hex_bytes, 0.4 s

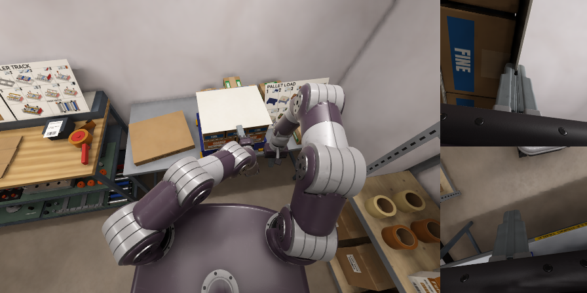R 240 768 380, 0 99 -17, -100 0 0, 0. L 95 711 549, -17 -1 99, 1 -100 -1, 2. Base. Head 0 58. Camera 1001, 0 85 53, 100 0 0

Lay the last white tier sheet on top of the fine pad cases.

800800800800800800FFF7ED7E37EC808826804C76800800800800800
